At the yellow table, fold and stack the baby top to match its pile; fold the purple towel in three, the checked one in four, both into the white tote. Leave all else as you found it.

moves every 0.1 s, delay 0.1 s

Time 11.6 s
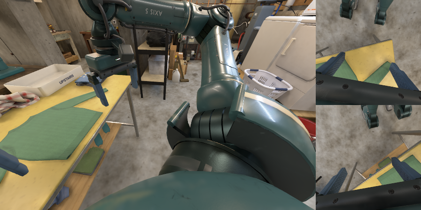C540 R470550322500600500443500418110e540508346 L424560257499600500442500418110e388516191 E446540

B510465529
B510466528
B510466528
B510466527
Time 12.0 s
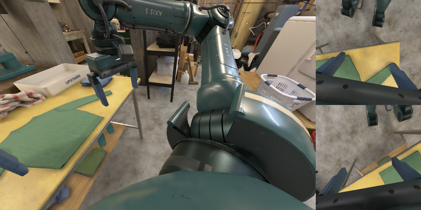C540 R470550322500600500443500418110e540508346 L424560257499600500442500418110e388516191 E446540

B509468526
B509469526
B509470525
B508470524
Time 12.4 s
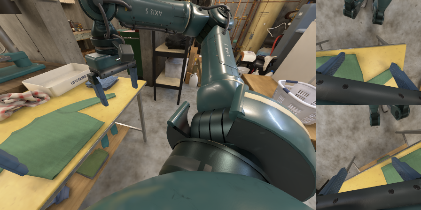C540 R470550322500600500443500418110e540508348 L424560257499600500442500418110e389516192 E446540

B508471523
B508472523
B508473522
B507474521
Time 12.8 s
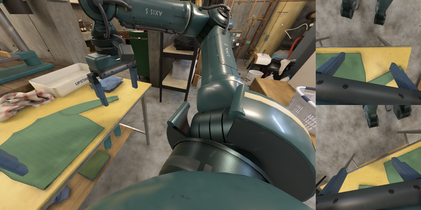C540 R470550322500600500443500418110e540508346 L424560257499600500442499418110e388516191 E446540

B507475520
B507476519
B506478518
B506479518
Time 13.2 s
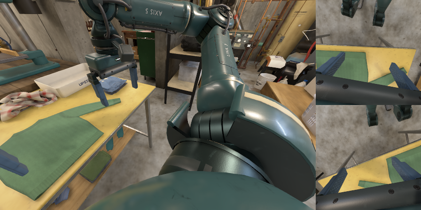C540 R470550322500600500443500418110e540508346 L424560257499600500442499418110e389516191 E446540

B506479517
B505480516
B505482514
B505484513
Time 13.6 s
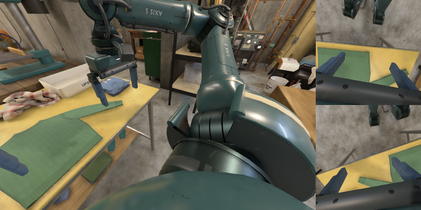C540 R470550322500600500443500418110e539508348 L424560257499600500442499418110e389516191 E446540

B504485513
B504485512
B503487510
B503488509
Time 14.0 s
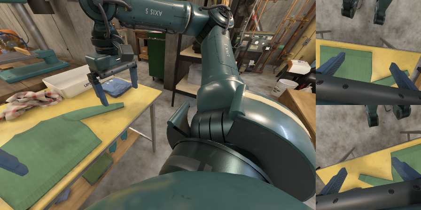C540 R470550322500600500443500418110e540508347 L424560257499600500442499418110e389516191 E446540

B503489509
B503491508
B502492507
B502493505
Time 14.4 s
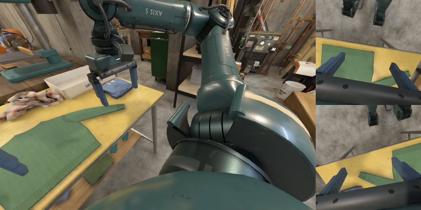C540 R470550322500600500443500418110e540508348 L424560257499600500442500418110e389516192 E446540

B501495504
B501496503
B501497502
hold
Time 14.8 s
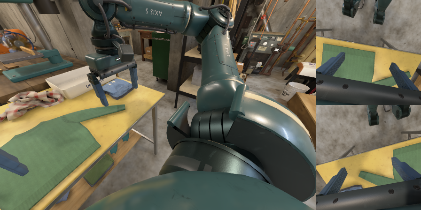C540 R470550322500600500443500418110e540508348 L424560257499600500442500418110e389516192 E446540

hold
hold
E503501
E519501
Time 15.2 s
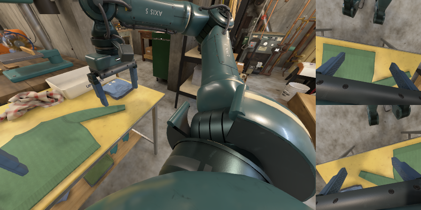C540 R470550322500600500443500418110e540508348 L424560257499600500442499418110e389516192 E446540

E549503
E583504
E613506
E630507
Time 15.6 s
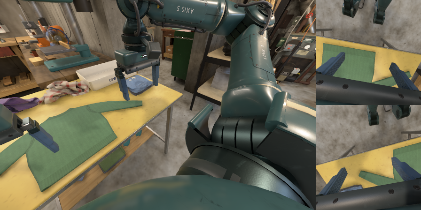C541 R499550327500600500421500438110e573508331 L436560279499600500421499439110e383516226 E463541

E634507
E622507
E598505
E562503
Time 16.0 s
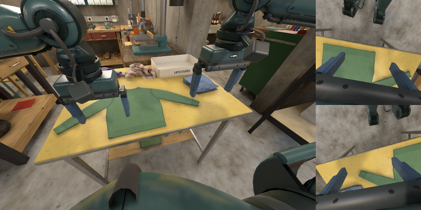C542 R549549313500600500401500488110e615507279 L471559305499600500401499488110e398515287 E494543

hold
hold
hold
hold
